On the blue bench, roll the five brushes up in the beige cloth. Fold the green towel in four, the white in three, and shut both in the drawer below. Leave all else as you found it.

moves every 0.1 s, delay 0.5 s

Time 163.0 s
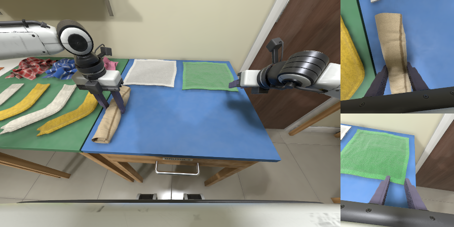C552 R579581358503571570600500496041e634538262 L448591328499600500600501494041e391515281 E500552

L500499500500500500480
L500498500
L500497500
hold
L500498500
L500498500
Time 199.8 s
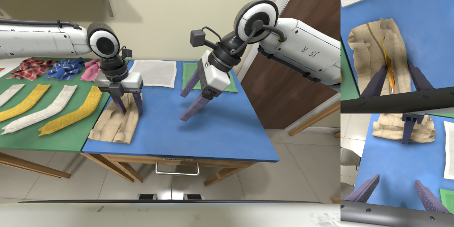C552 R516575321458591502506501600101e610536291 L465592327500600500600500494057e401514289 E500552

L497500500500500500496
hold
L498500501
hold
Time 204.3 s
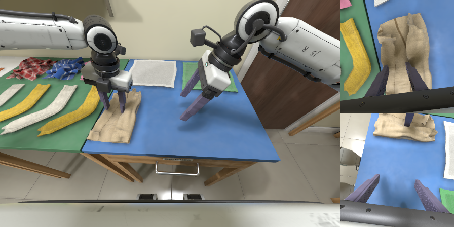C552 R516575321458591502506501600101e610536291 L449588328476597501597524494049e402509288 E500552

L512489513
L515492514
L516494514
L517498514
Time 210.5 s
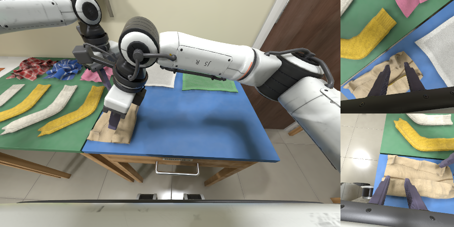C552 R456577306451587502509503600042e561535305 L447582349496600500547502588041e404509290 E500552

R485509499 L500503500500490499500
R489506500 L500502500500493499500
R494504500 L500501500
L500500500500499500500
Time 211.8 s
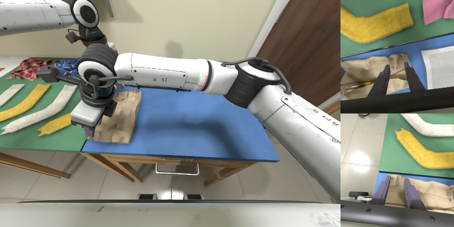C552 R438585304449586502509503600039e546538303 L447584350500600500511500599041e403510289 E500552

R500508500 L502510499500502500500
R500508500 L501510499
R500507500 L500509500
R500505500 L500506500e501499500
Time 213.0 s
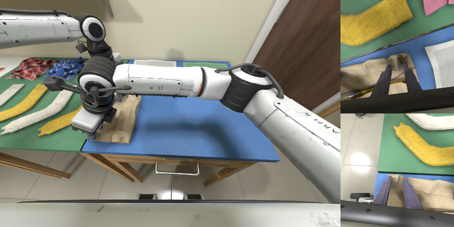C552 R436591303450587502513505599032e545540302 L448592349500600500522500598033e403513290 E500552

hold
hold
hold
R500500500500500500497 L500500500500500500493
hold
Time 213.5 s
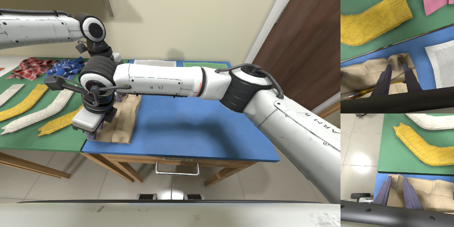C552 R436591303450587501513506599032e545540302 L448592349500600500522500598028e403513290 E500552

hold
hold
R500500500500500500495 L500500500500500500497
hold
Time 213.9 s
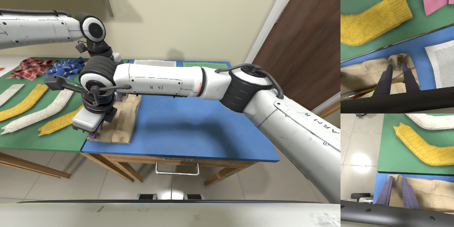C552 R436591303450587501513506599022e545540302 L448592349500600500522500598021e403513290 E500552

hold
hold
R500501500500500500495 L500500500500500500494
hold
R500500500500500500497 L500500500500500500497
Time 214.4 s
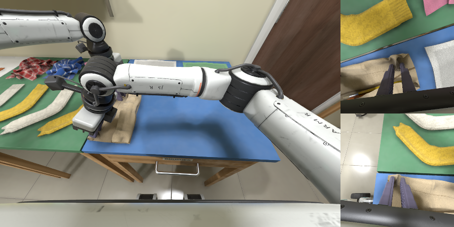C552 R436591303450587502513506599017e545540302 L448592349500600500522500598018e403513290 E500552

hold
R500500499500500500497 L500500500500500500497
hold
R499500497500500500505 L500500502501500500503
hold
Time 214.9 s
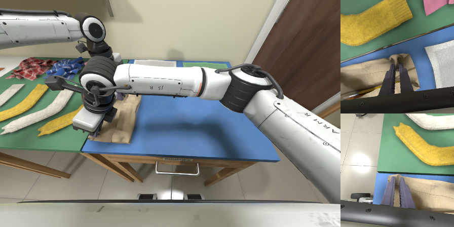C552 R436591303450587502513506599009e545541302 L448592349500600500522500598009e403513290 E500552

R499500497499499500495 L500500502501500500495
hold
hold
hold
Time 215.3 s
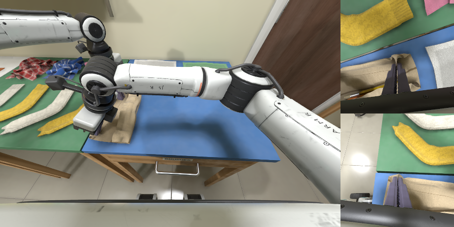C552 R437591304450587503514505599003e545540302 L448592348500600499522501598004e403513290 E500552

hold
hold
hold
hold
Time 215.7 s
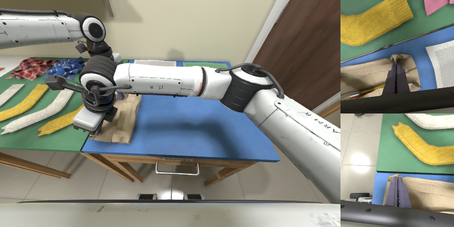C552 R437591304451587503514505599002e545540302 L448592348500600499522501597002e403513290 E500552

hold
R500497497 L501496502501498499500
R503493497500499500500 L502492501
R506488498500498499500 L503488500501497500500
R508486499500498498500 L504485499501496500500
R509486499500498498500 L505484500501496500500
R510485499500498498500 L505484500500496500500
R511486500 L506484500500497501500
R512487500500499498500 L506485500500497502500
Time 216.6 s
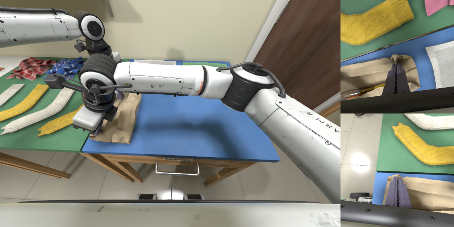C552 R438589304451587503513504599002e546538303 L448590348500600499520501598002e403511290 E500552

R512486500 L508486500500497503500
R512487499501499499500 L509487501501498503500
R512488499501498499500 L510488501501498502500
R513488499 L511489501500497502500
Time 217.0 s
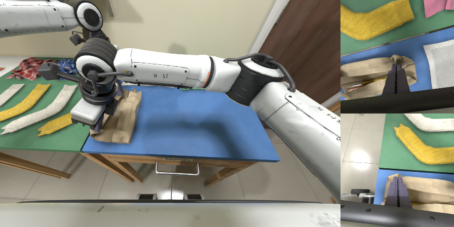C552 R442582304453588502511503599002e548535303 L450583348500600500514500599002e404508290 E500552

R515491499500499498500 L512490500500498503500e515490504
R516493499 L513492500500498504500
R516494499500499499500 L514494500501499504500
R517496499 L515496500501499504500
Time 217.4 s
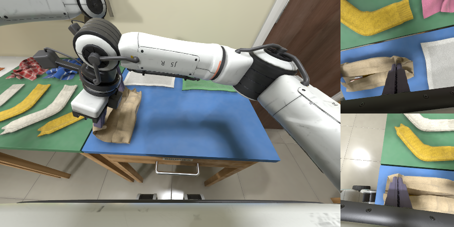C552 R447577304455589502509502600002e552531304 L454577348496600500511500599002e408505291 E500552

R517496499500499500500 L515496500501499503500
R517497499500499500500 L514496500500499503500
R515499499 L513497500500500503500
R514499499 L513499499500500503500
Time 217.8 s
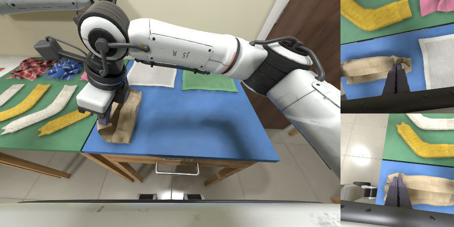C552 R454573303456590502508501600002e557530305 L459574348491600500507501600002e415502293 E500552

R511499499 L510499500
R508500499500499500500 L507500500501499501500
hold
R501500500 L501500500
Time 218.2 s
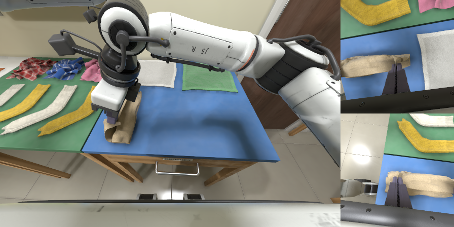C552 R461571303456590502507501600002e564530305 L465572348486599500507501600002e422501295 E500552

hold
hold
R503501499 L503501500
R506503499 L506503500500500501500
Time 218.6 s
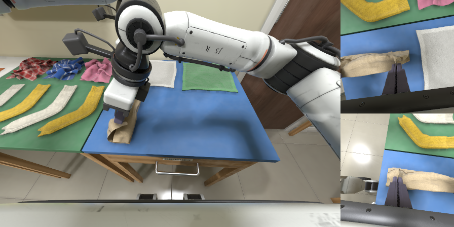C552 R466571303456590502506501600002e568530305 L469572347483599501506500600002e426501296 E500552

R509506499 L510505500
R511507499 L511507500500500501500
R511508499 L512508500500500501500
R511509499 L512508500e512501503
R510509500 L511509500501500501500e512500502
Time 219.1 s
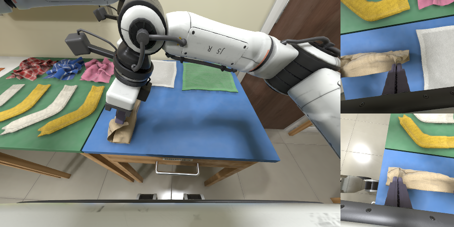C552 R466572303456590502506501600002e569530305 L470572347483599501506500600002e427501296 E500552

R510510499 L510510500501500501500
R509511499 L509511500500500501500
R508512499 L508511500
R506512499 L507512500
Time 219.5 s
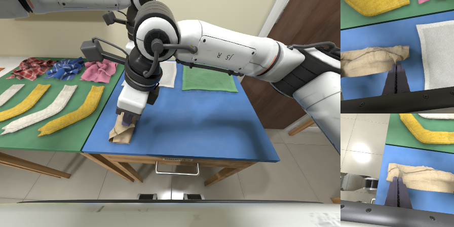C552 R471575302456590502506501600002e574533305 L475575347481598500506501600002e432502298 E500552

R506512500 L506513500
R505513500 L506514500
R504513499 L505514500
R504512499 L504513500
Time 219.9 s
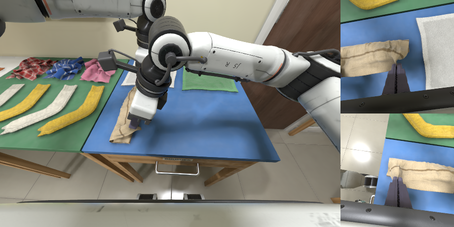C552 R475579302456590502506501600002e578536304 L479579347480598501506501600002e436504299 E500552

R503511500 L503511500
R502509500 L502509500
R501506500 L501506500
L500503500
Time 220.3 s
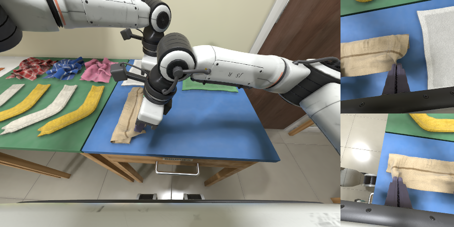C552 R477585302456590502506501600002e581539303 L482585347480598501506501600002e438507301 E500552

R500501499
hold
R500500500
L501500501
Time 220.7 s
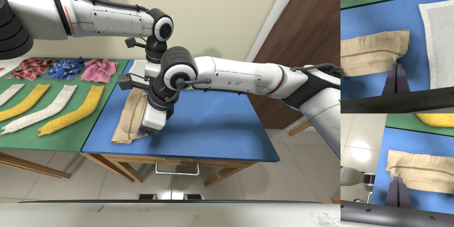C552 R479589302456590502506501600002e582541303 L483590347480598501506501600002e439509301 E500552

R501500500 L502500501
R503501500 L503501500
R504502499 L503502500
R503502499 L503502500
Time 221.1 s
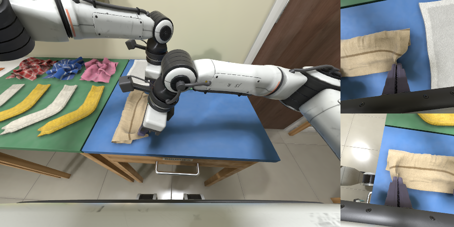C552 R479589302456590502506501600002e582541303 L483590347480598501506501600002e438509301 E500552

R502501500 L502501500
hold
hold
hold
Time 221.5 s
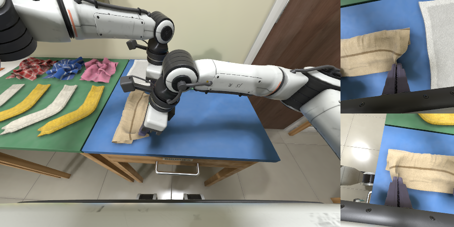C552 R480590302456590502506501600002e583542302 L484590347480598501506501600002e439509302 E500552

R500500498500500500510 L500500502500500500510
R500500497500500500516 L500500503500500500516
R500500496 L501500503
R500500496499500500525 L501499504501500500525
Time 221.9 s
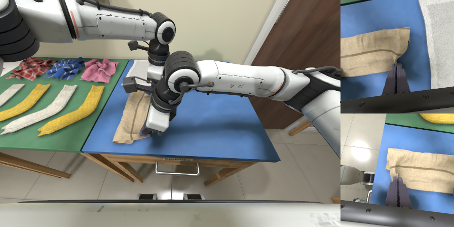C552 R480590302456590502506501600002e584542302 L485591347480598501506501600002e440510302 E500552

R500500497 L500499503
R500499498500500500517 L500500503500500500508
R500499497 L501500503
R500500497 L501500502
hold
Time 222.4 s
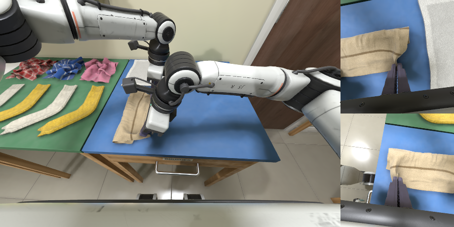C552 R480590301456590502506501600008e584542302 L485591348480598501506501600024e441510302 E500552

hold
hold
R504489500 L501490501500503499503
R508479501500502500503 L501481501499506498507e498489497
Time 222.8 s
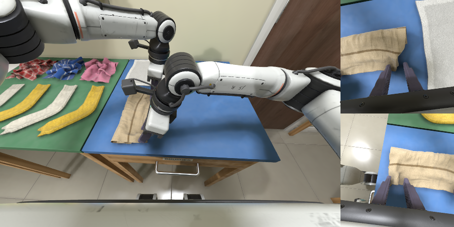C552 R480590300456590502506501600036e584542302 L485591349480598501506500600035e441511302 E500552

R515478502500506499500 L500479500498510497500
R522482505500511498500 L499483499498513497511
R527486508501514498500 L498488498498515498500
R530489512502516498500 L497490497498515498504
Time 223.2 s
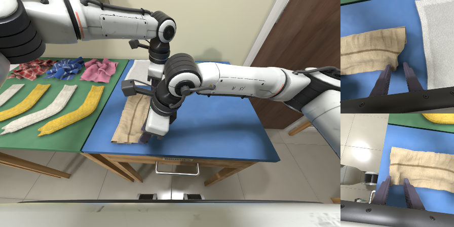C552 R481588300456590502506501600036e584541302 L485589349480598501508500600035e441510302 E500552

R533491515502517498500 L494492496498515498500
R536492517502517498500 L492493494498515498504
R538493519502516498500 L491494492498515499500
R540494520502516498500 L491495492497515499504
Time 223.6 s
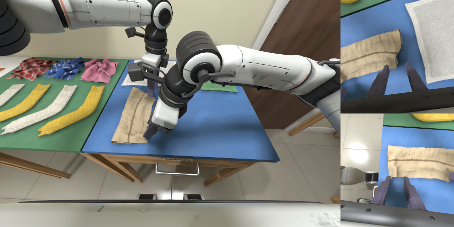C552 R490580302459591509521500598039e591535301 L485582349484599502526502597046e438506300 E500552

R541496521502516497500e526492484 L490496491497515498500
R541496522502516497500 L489497491498514498504
R541497522502517498500 L489498491498514498500
R541498522502517498500 L490498491498515498504e485498494
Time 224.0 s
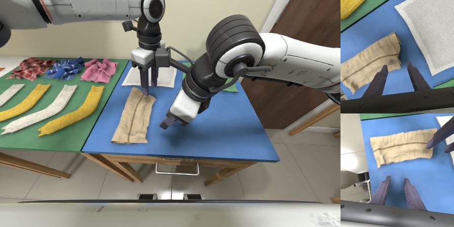C552 R505576309464591521544496590039e602532296 L482578347487599502547504588054e431505299 E500552

R540499521503516498500 L491499491498515498500
R538499520503516499500 L491499491498515499500
R536499519504516501500 L491500491498515499500
R536500519506515503500 L492500491499515499504
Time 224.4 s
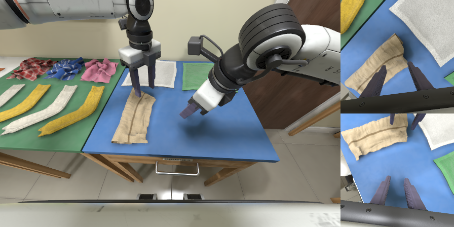C552 R523575318474591532565492576039e613530288 L477577343491600502566505575062e423505297 E500552

R537501519507514504500 L492501491499515498500
R538502520507515504500e523503471 L491501490499515498503
R538503520507515505500 L491501490499515499500
R537504520506514505500 L491501490499515499500
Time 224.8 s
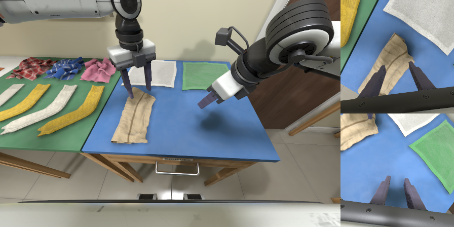C552 R540574327483590541581489557039e622531280 L473576339493600501582505558066e417505295 E500552

R536505521506514504500 L492502490499515499500
R534505522507515504500 L492503491499515499505
R530506523507515504500 L492503491499515499500
R527506523507515504500 L492503492499514498500e488502493
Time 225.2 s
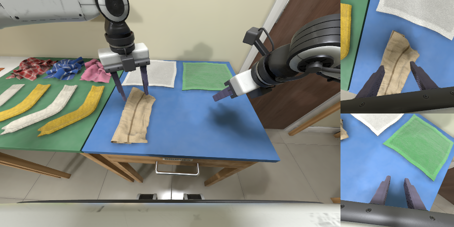C552 R556575336488584553593490537039e631533268 L470577335496600501593503537073e410506292 E500552

R521507523506513504500 L493504493499513498500
R516508523506511503500 L495505494500512499500
R509509521505508502500 L497509496500510500500
R505508517503505501500 L498512498500507500500
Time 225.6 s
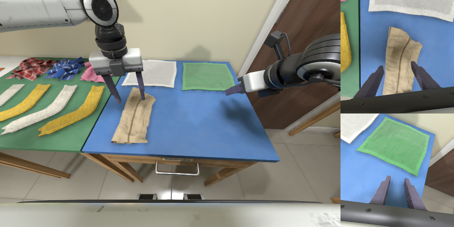C552 R571577345495577563599495515039e635535260 L466578330498600501599502515078e404509290 E500552

R502505510502503501500 L499508499
R501501503501501500500
hold
hold
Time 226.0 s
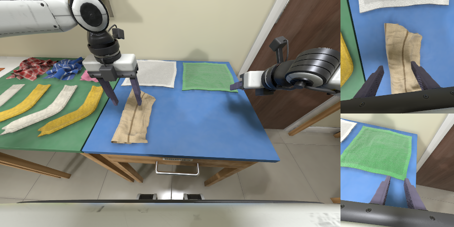C552 R578581355502572569600499498039e635538261 L464581328500600500600500497078e400510288 E500552

L499503500
R500500500 L500506500
L500509500
L500511500
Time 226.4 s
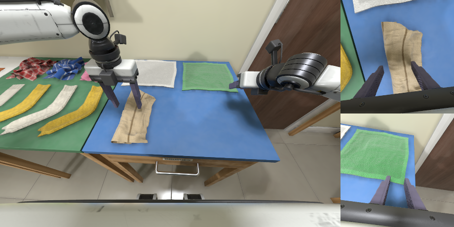C552 R579582358504571571600499495039e634539262 L463583328500600500600500494078e400511288 E500552

L500512499
L501512500
L501511500
L500510500
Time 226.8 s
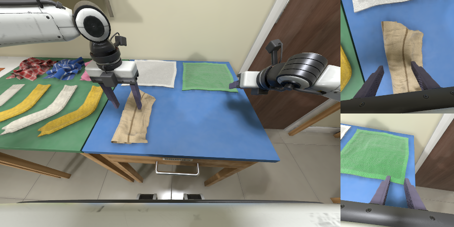C552 R579582358504571571600499496039e634539262 L463585328500600500600500494078e400512288 E500552

L500508500
L500505500
L500503500
hold
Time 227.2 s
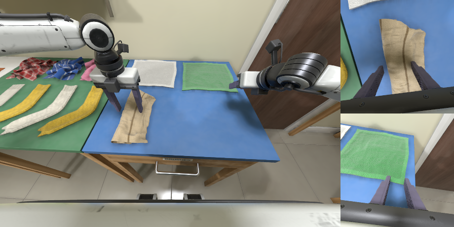C552 R579582358504571571600499496039e634539262 L464590327500600500600500494078e400515289 E500552

hold
hold
L500499500500500500495
hold
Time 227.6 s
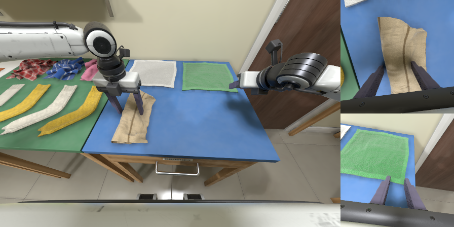C552 R579582358504571571600499496039e634539262 L464593327500600500600500494078e399516289 E500552

hold
hold
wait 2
L500500500500500500494
hold
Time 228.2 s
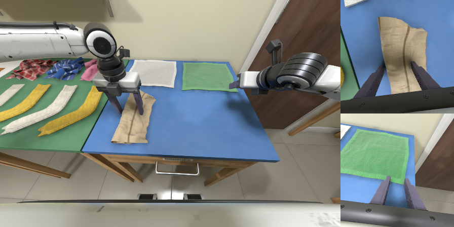C552 R579582358504571571600499496039e634539262 L464592327500600500600500494073e399516289 E500552

hold
hold
L500500500500500500494
hold
hold
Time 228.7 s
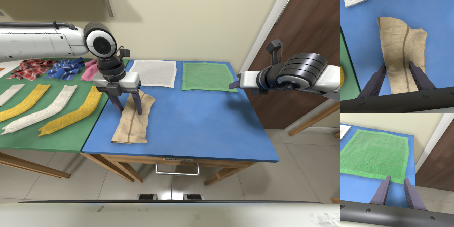C552 R579582358504571571600499496039e634539262 L464592327500600500600500494068e399516289 E500552

hold
hold
hold
hold
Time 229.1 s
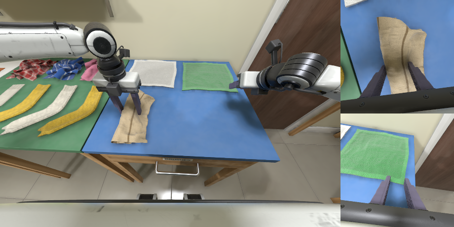C552 R579582358504571571600499496039e634539262 L464592327500600500600500494062e399516289 E500552

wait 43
L499500500500500500490
L499500500500500500490
L500501500500500500490
hold
L500500500499500500503
hold
L500500500500500500491
hold
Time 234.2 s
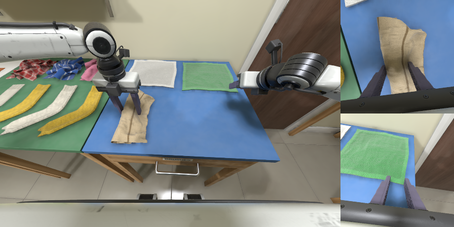C552 R579582358504571571600499496039e634539262 L463592327500600500600500494056e399516289 E500552

hold
hold
hold
L500500500500500500503
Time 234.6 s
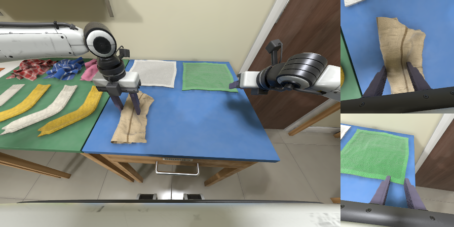C552 R579582358504571571600499496039e634539262 L463592327500600500600500494055e399516289 E500552

L500500500500500500495
hold
hold
L499500500500500500490
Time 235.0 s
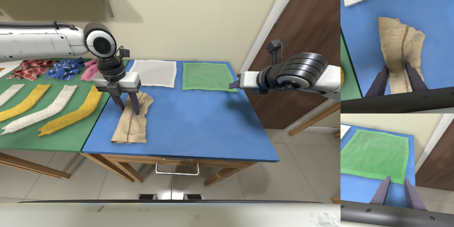C552 R579582358504571571600499496039e634539262 L463592327500600500600500494046e399516289 E500552

L499500500500500500490
L500500500500500500504
L500500500500500500497
hold
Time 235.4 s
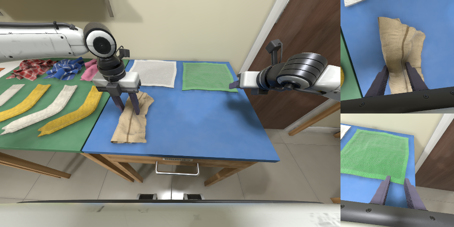C552 R579582358504571571600499496039e634539262 L463592327500600500600500494049e399516289 E500552

L500500500500500500497
hold
hold
hold
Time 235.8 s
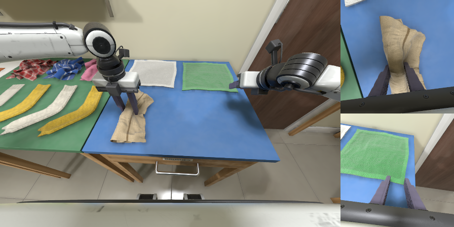C552 R579582358504571571600499496039e634539262 L463592327500600500600500494039e399516289 E500552

L500500500500500500491
hold
L499501500500500501494
hold
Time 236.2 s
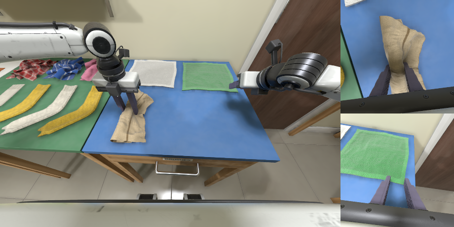C552 R579582358504571571600499496039e634539262 L463592327501600500600499494036e399516289 E500552

L496501501500500501500
hold
hold
hold
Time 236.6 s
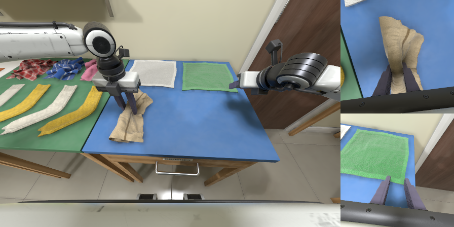C552 R579582358504571571600499496039e634539262 L464592327501600500600499494027e400516289 E500552

hold
hold
hold
hold
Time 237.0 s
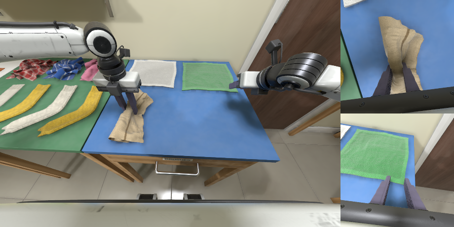C552 R579582358504571571600499496039e634539262 L464592327501600500600499494027e399516289 E500552

L497500500
L497499500500500501504
hold
L496498501
L496498501
L497498501
L496498500
